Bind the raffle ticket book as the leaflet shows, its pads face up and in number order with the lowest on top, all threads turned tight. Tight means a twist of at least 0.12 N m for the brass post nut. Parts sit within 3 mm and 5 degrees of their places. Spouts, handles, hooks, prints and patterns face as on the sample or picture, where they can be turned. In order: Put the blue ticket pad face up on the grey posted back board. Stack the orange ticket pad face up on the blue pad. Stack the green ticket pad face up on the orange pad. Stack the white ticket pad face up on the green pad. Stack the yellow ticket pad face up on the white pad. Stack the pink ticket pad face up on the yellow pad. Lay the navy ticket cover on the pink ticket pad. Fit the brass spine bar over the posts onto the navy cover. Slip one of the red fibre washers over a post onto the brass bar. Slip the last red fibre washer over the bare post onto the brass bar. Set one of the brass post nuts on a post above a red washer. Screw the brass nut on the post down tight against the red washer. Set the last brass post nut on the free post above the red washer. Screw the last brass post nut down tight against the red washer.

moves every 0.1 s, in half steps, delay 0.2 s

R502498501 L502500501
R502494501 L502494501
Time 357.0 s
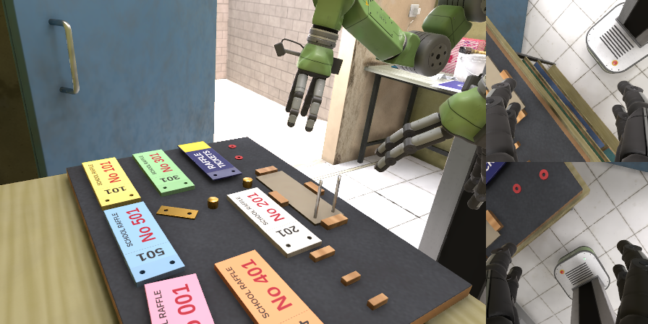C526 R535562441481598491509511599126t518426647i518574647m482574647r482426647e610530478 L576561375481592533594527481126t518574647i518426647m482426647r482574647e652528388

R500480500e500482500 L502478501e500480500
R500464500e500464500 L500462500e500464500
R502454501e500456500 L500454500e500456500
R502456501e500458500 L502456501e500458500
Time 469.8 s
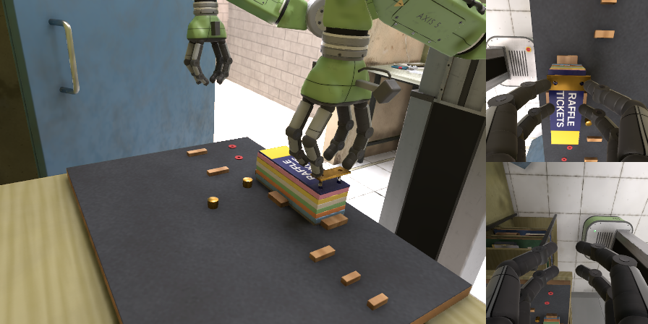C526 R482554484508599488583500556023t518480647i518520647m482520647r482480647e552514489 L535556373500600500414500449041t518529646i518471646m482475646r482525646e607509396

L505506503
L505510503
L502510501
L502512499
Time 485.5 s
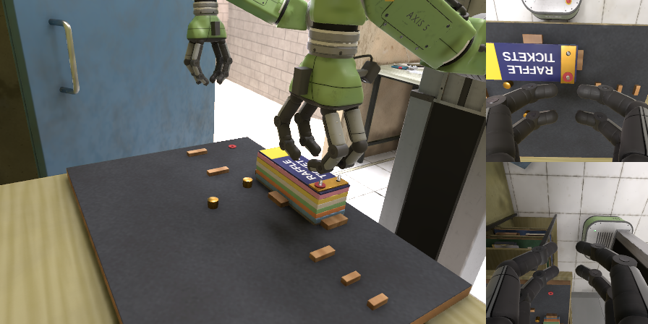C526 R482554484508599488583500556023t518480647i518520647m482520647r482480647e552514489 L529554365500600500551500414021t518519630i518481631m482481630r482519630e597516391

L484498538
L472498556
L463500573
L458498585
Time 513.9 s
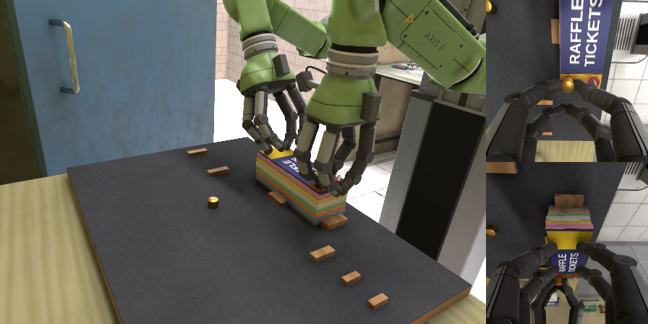C526 R521559394529586458583500556023t519481646i518520646m482520647r482480647e558524470 L535559362501600500591500542010t519514646i518487646m482494645r482505645e601522392

L483498505500616500500
L484500509500616500500
L487500512499616502500
Rt500498500 L489498514501616502500
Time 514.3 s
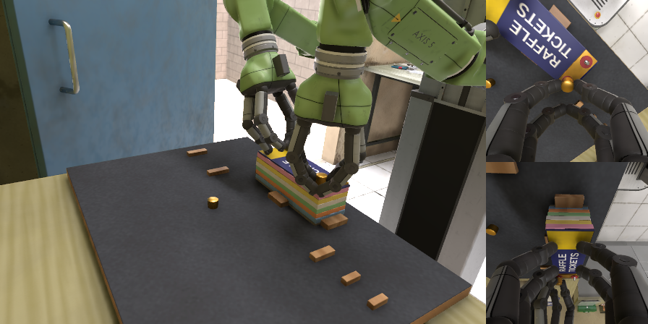C526 R521559394529586458583500556023t519481646i518520647m482520647r482480647e558524470 L531559363500600500591500459010t519514646i518487646m482494645r482505645e599519391

L492498517500616500500
Rt500498501 L497500518500616500500
Ri500505502 L501498518500614500500
L505498517500614500500
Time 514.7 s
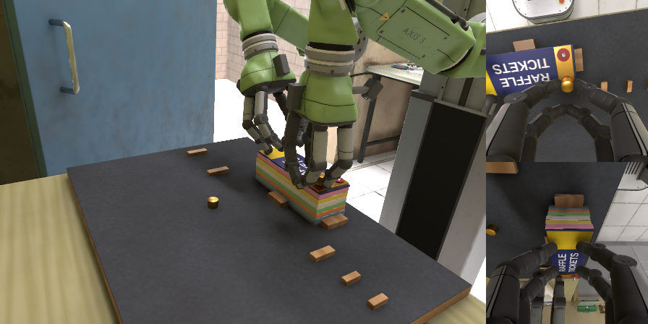C526 R521559394529586458583500556023t519480646i518520646m482520647r482480647e558524470 L528560366500600500527500404010t519513646i518487647m482494645r482505645e598515392

L507500517500616500500
Ri500505502 L511498516500616500500
L514498513501616502500
L515498508501606502500t500495498i500509497m500507497r500493497
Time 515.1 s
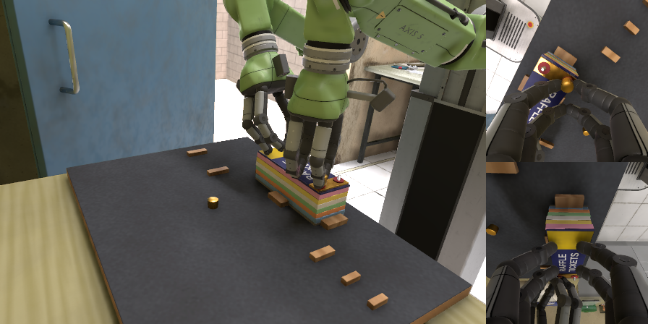C526 R521559394529586458583500556023t518480647i518520647m482520647r482480647e558524470 L529560369500600500445500416010t519513646i518487647m482494645r482505645e600512394

L514498504500584500500t500499500i500501500m500501500r500499500
L509500502498554501500t500501500i500499500m500499500r500501500
Rt500498500 L504500501500524500500t500501500i500498500m500498500r500502500
L501500502500506500500t500502499i500498499m500498499r500502499
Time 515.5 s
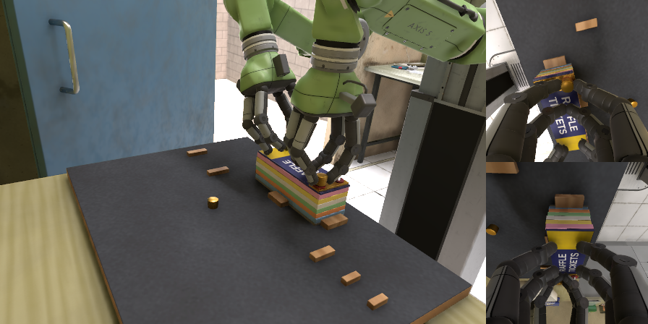C526 R521559394528586458583500556023t518480647i518520647m482520647r482480647e558524470 L532559371500600500403500477011t519514647i518486647m482494646r482506646e604509395

Lt500503500i500498500m500497500r500503500
Lt500503500i500497500m500497500r500503500
Lt500501500
Li500499500m500494501r500507501
